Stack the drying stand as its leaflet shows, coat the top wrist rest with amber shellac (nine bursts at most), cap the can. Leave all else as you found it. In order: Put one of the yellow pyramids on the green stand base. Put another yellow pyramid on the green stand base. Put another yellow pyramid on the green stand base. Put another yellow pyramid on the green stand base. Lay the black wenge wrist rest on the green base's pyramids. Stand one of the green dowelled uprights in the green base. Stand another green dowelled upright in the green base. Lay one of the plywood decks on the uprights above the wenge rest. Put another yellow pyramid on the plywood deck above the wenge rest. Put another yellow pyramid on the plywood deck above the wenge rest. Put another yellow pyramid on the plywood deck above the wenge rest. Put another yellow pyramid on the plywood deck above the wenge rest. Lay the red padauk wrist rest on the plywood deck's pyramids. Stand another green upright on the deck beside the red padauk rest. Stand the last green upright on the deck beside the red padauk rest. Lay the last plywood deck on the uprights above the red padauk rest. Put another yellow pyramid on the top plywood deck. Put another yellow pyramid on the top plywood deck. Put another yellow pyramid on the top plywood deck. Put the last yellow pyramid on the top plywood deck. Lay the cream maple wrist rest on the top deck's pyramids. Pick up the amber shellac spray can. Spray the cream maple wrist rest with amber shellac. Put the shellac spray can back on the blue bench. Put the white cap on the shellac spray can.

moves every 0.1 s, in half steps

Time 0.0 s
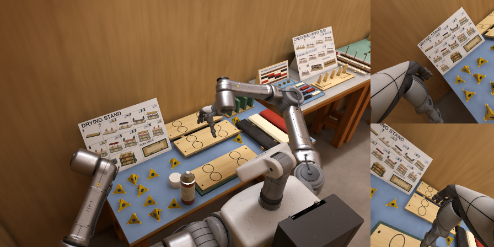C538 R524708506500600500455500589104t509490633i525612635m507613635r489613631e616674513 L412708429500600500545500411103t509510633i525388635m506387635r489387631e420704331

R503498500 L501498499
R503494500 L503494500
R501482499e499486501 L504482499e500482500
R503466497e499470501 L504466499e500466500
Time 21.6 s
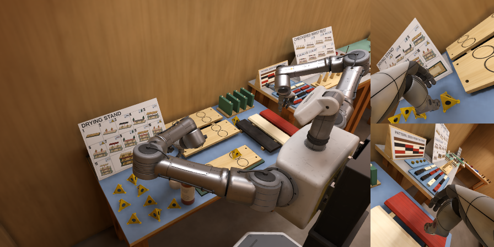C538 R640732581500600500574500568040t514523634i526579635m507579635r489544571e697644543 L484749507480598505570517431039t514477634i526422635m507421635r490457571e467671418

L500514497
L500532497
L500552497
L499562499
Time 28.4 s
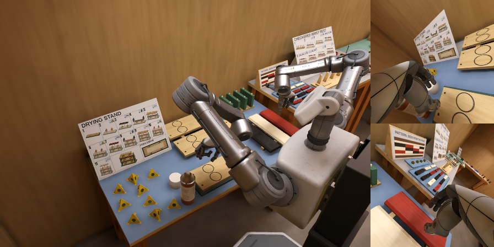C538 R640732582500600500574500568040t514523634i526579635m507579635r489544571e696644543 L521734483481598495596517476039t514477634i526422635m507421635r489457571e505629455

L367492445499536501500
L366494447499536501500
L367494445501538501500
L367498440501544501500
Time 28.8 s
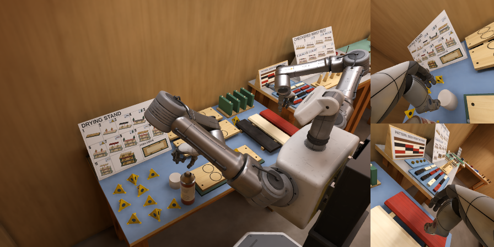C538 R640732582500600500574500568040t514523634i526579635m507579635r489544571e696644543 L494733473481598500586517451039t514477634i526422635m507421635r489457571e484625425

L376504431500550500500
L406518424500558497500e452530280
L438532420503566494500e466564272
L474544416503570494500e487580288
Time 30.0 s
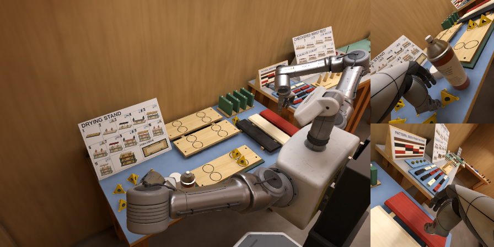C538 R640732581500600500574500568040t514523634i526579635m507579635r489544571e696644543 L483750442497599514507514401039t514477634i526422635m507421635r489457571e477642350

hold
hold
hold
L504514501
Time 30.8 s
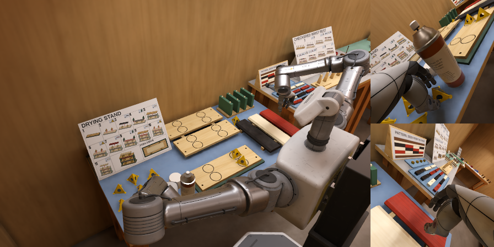C538 R640732581500600500574500568040t514523634i526579635m507579635r489544571e696644543 L486761443498599513507513401039t514477634i526422635m507421635r489457571e474653351

L506534500e490544499
L501520499
hold
hold
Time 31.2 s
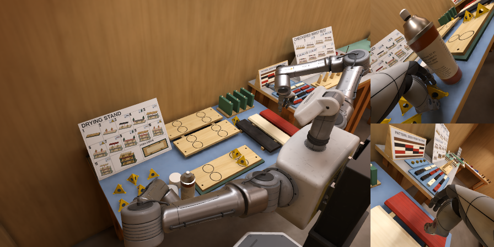C538 R640732581500600500574500568040t514523634i526579635m507579635r489544571e696644543 L486765443497599514507514401039t514477634i526422635m507421635r489457571e472659350

hold
Lt500498500i500502500m500502500
Lt501495500i500506500m500505500
Lt501492500i500509500m500508500
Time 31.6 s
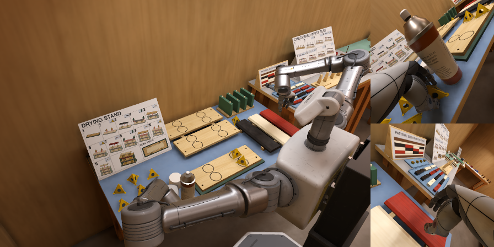C538 R640732581500600500574500568040t514523634i526579635m507579635r489544571e696644543 L486765443497599514508514401032t515474634i526425636m507425635r489457571e472659350

Lt502491500i500505500
Lt501496500i500506500m500505500
Lt500501500i500501500m500501500
Lt500497499i499503499m500502499r500499499
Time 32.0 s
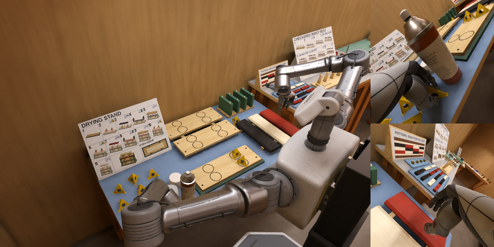C538 R640732581500600500574500568040t514523634i526579635m507579635r489544571e696644543 L486764443497599514508514401024t515470634i526430636m507430636r489457571e472659350

Lt500496499r501500497
Lt500495499i499503499
Lm500502500r500500497
L501494499t500496499r500499498
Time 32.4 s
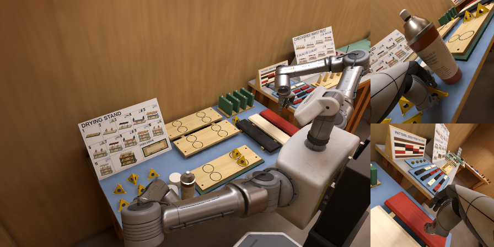C538 R640732581500600500574500568040t514523634i526579635m507579635r489544571e696644543 L486764443497599514508514401023t515469634i525431635m507430635r489457567e472659350

L497476497t500496499r500499498
L492454497t500496499m500502499
L479426513500496503500
L469408537501490504500
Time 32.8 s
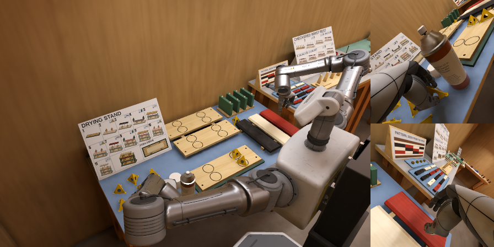C538 R640732581500600500574500568040t514523634i526579635m507579635r489544571e696644543 L482753445496599514509514401022t515469634i525431635m506430635r489456566e475652349

L470408572501484507500
L480420602501480507500t500495499r500500499
L508438619500470508500t500495499e464498606
L539454622501460510500t500495499e458508640
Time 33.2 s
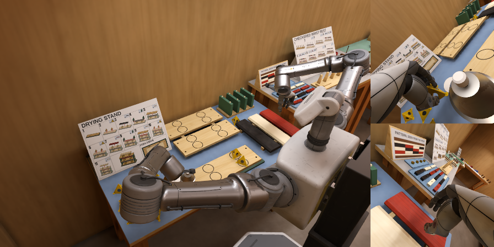C538 R640732581500600500574500568040t514523634i526579635m507579635r489544571e696644543 L480739466489599512526515404022t515469634i525431635m506430635r490456565e472646361

L578480608503452509500t500495499e459524675
L608504587503448506500e472540711
L627524569503452506500t500495499e491556730
L633536557503458503500t499495499e520568733
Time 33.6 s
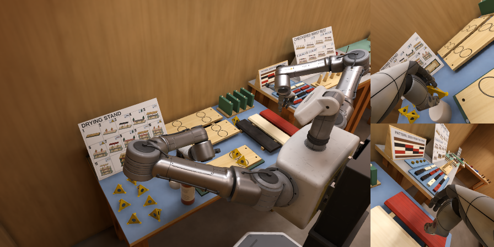C538 R640732581500600500574500568040t514523634i526579635m507579635r489544571e696644543 L502740482482598508556516419022t515469634i525431635m506430635r490456565e466652400

L631550550501474501500t499495499e541582710
L624558546501490501500t499495499e551582674
L602560537501508501500t499495499
L576554526501520501500t499495499
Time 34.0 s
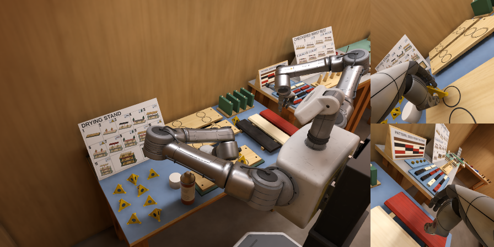C538 R640732582500600500574500568040t514523634i526579635m507579635r489544571e696643543 L524752491481598507559517421022t515469634i525431635m506430635r490456565e475667436

L545546512500520500500t499495499
L521532504501512499500t499495499
L506516500t499495499i500502500
Lt499496499
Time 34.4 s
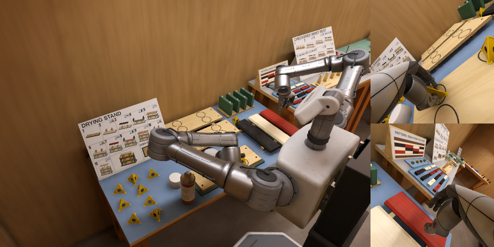C538 R640732581500600500574500568040t514523634i526579635m507579635r489544571e696643543 L528758493482598509553517417022t515469634i526430636m506430635r490456565e478673441

Lt499496499
Lt499497499
Lt499497499
Lt500499500i500501500m500501500
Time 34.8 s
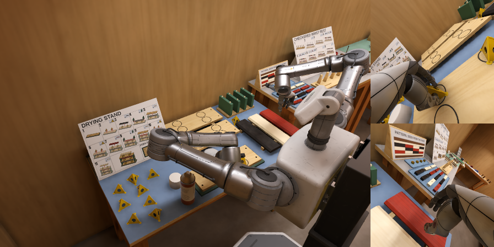C538 R640732581500600500574500568040t514523634i526579635m507579635r489544571e696643543 L529758493482598509553517417022t515469634i526431636m506430635r490456565e478673441

Lt500500501i500499500m500499500
Lt500501500
Li500499500m500498500
Lt500501500i500498500
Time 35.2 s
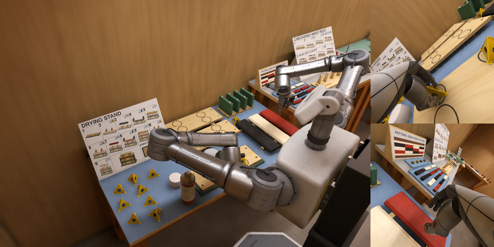C538 R640732581500600500574500568040t514523634i526579635m507579635r489544571e696643543 L528758493482598509553517417025t515470634i526429636m506429635r490456565e478673440

Lt500503500i500496500m500496500
Lt499506500i500492500m500494500r500500502
Lt499506500m500494500r500501504
Lr500501505
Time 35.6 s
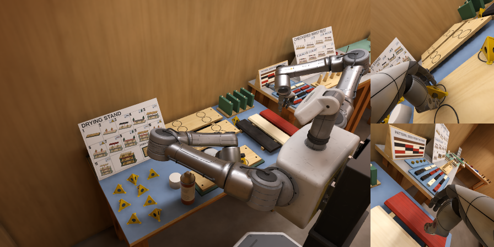C538 R640732581500600500574500568040t514523634i526579635m507579635r489544571e696643543 L528758493482598509553517417037t514476634i526422636m506422635r490456568e478673440

hold
Lr500500502
L501496499
L501478499r500500501
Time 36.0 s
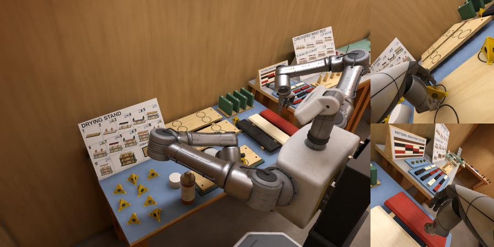C538 R640732581500600500574500568040t514523634i526579635m507579635r489544571e696643543 L529757493482598509553517417039t514477634i526421636m506422635r490457571e478673441

L500458497
L497442497
L490436496499494499500
L466430488496478496500
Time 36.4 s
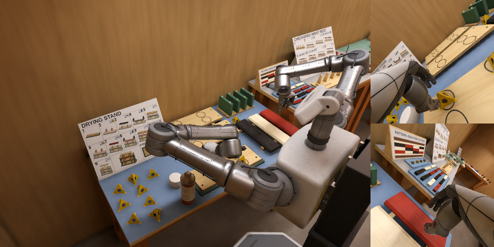C538 R640732581500600500574500568040t514523634i526579635m507579635r489544571e696643543 L527745492482598508556517419039t514477634i526421636m506422635r490457571e477665438

L441430480493460493500
L425444470492444491500
L422462461492436489500
L425474456493432487500
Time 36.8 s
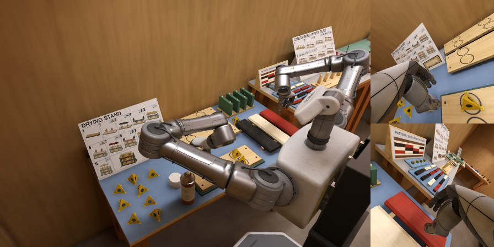C538 R640732581500600500574500568040t514523634i526579635m507579635r489544571e696643543 L513735486489599497584508446039t514477634i526421636m506422635r490457571e473657429

L428480453494432489500
L432486451494430491500e490480465
L437488450494430491500e497460469
L442488450494430491500e500458472
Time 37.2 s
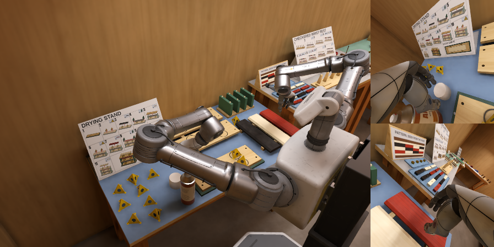C538 R640732582500600500574500568040t514523634i526579635m507579635r489544571e697644543 L500732476500600491600499491039t514477634i526421636m506422635r490457571e471653420

L447488449496432493500e500460472
L448492447497432494500e496478467
L449492449496430496500e496482470
L454494447496430496500e499484473
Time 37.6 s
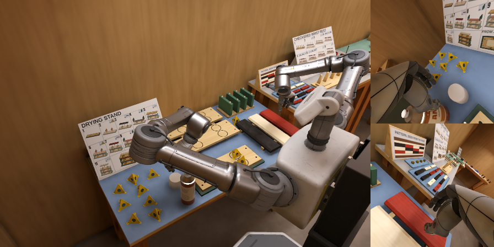C538 R640732581500600500574500568040t514523634i526579635m507579635r489544571e696644543 L490730466509599492592495539039t514477634i526421636m506422635r490457571e470647413

L457494447494430497500e497488472
L459496447493432499500e497486472
L461496449493432499500e497492475
L462496450493432499500e493504470
